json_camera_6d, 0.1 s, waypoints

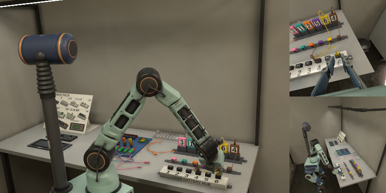R 340 350 1353, 34 56 76, 89 7 -45, 26. Base. Camera 1644, -6 -96 -26
{"arm": {"position": [0.340, 0.350, 1.353], "rotation": [0.304, -0.828, 0.471, 0.891, 0.072, -0.448], "gripper": 0.026}, "base": [0.000, 0.000, 0.000]}

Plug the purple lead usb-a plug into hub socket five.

{"arm": {"position": [0.334, 0.338, 1.341], "rotation": [0.309, -0.820, 0.482, 0.890, 0.072, -0.449], "gripper": 0.026}, "base": [0.000, 0.000, 0.000]}
